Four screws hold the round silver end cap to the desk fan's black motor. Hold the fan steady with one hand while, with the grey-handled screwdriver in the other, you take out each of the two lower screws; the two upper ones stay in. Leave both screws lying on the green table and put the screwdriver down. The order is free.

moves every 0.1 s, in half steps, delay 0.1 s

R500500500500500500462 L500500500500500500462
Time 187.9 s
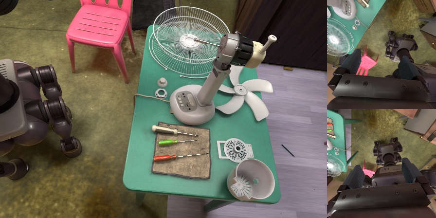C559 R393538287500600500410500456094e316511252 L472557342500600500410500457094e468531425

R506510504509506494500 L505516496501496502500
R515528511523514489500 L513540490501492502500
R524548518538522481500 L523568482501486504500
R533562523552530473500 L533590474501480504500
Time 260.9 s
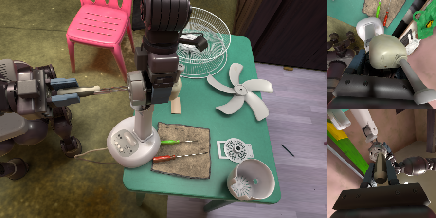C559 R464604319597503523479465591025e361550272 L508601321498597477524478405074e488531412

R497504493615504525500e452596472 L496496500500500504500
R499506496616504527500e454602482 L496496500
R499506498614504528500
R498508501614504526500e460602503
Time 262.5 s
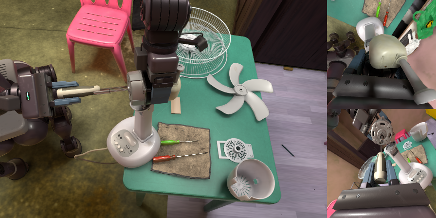C559 R464607321597504523517557420025e338611280 L508601321498597477524478406074e488531412

R500498500526500505500
hold
R500498500500500500500
R498500501
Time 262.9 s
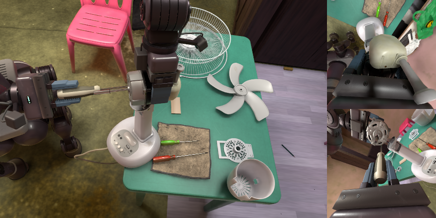C559 R464606321597503524513576437025e337613282 L508601321498597477524478406074e488531412

hold
hold
R504500500500500500500
R510498503
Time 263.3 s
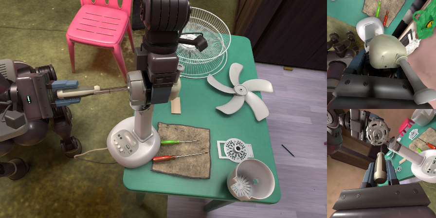C559 R464606321597503524513576437025e337614282 L508601321498597477524478406074e488531412

R510498504 L493496498500500506500
R508498503496500500500 L490496497
R508500503479500495500
R507500502455498490500
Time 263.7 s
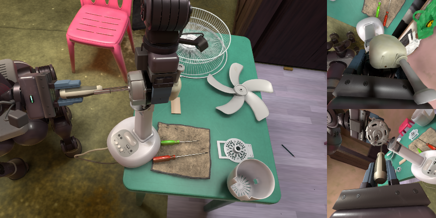C559 R465606322597504524513575435025e338613283 L508601321498597477523478405074e488531412

R508500499429496483500
R507500497408496479500e516458474
R509500496391496475500
R509498494384496473500
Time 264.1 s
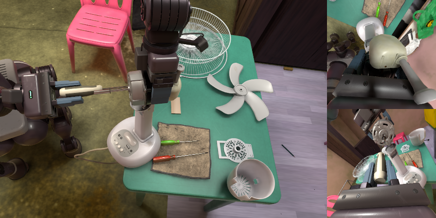C559 R465607321597504523521529407025e339608279 L508601321498597477523478405074e488531412

R509496494379494473500
R509494494379496471500
R509492494379496471500e525438475
R509490494379496471500e530426473
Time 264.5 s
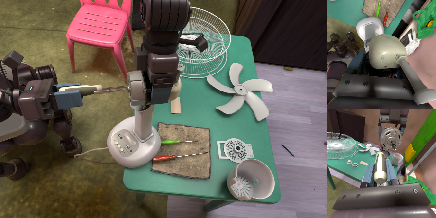C559 R466607320597504523521445419025e342599273 L508601321498597477523478405074e488531412

R509488494377494472500e533414474
R507490497378496469500e536412483
R508488499378496469500e541400490
R506488500379496471500e547394499
